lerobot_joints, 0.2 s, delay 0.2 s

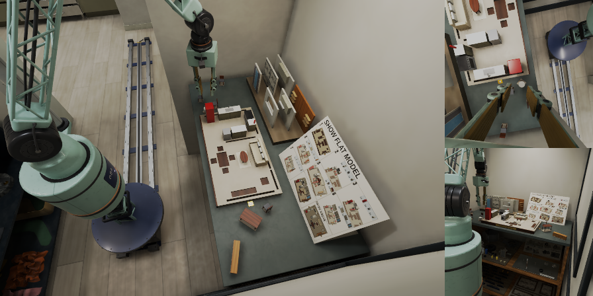R joints -19 32 113 -1 36 134, 686 223 179, 1 -1 -100, -92 40 -1, 47. Torso joints 176. Base. Camera 540 -605 949, 14 52 -84, 96 -28 -1
{"j1.pos": -19.2, "j2.pos": 31.7, "j3.pos": 112.5, "j4.pos": -1.3, "j5.pos": 35.6, "j6.pos": 133.7, "grip.pos": 27, "t1.pos": 175.6, "forward.pos": 0.0, "left.pos": 0.0, "turn_left.pos": 0.0}

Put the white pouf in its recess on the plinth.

{"j1.pos": -20.1, "j2.pos": 37.7, "j3.pos": 114.6, "j4.pos": -0.4, "j5.pos": 28.0, "j6.pos": 135.4, "grip.pos": 27, "t1.pos": 175.6, "forward.pos": 0.0, "left.pos": 0.2, "turn_left.pos": 0.0}
